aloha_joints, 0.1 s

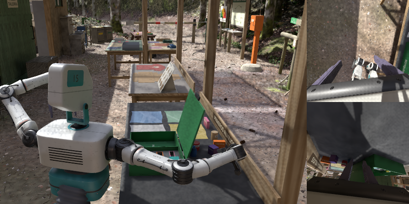R joints 91 115 -88 71 -41 86 -83, 294 -631 104, 61 48 -63, -61 79 1, 36. L joints 150 50 -119 101 -51 103 -105, 380 270 259, 0 0 -100, 50 -87 0, 128. Torso joints 233. Base. Camera -1057 -645 903, 92 22 -33, 24 -97 1
[2.618, 0.867, -2.078, 1.758, -0.895, 1.796, -1.825, 1.00, 1.584, 2.009, -1.540, 1.234, -0.710, 1.494, -1.443, 0.28, 0.233, 0.000, 0.000, 0.000]

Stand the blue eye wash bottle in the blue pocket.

[2.617, 0.867, -2.078, 1.758, -0.895, 1.796, -1.825, 1.00, 1.577, 1.903, -1.559, 1.193, -0.694, 1.421, -1.421, 0.39, 0.233, 0.000, 0.000, 0.000]
